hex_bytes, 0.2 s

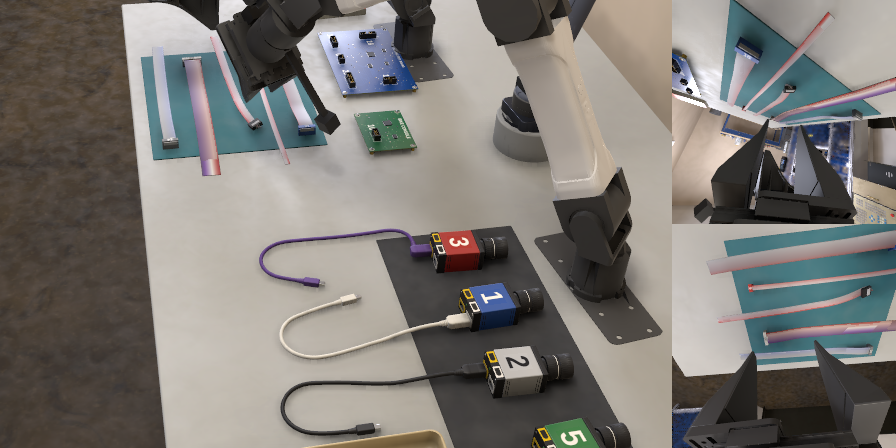R -165 696 1378, 3 100 0, 31 -1 -95, 75. L -79 736 1220, -36 70 62, -81 9 -57, 38. Camera 811, 2 62 78, 100 -4 0

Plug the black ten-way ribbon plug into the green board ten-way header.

8008008008008008000008067F680E810801802999
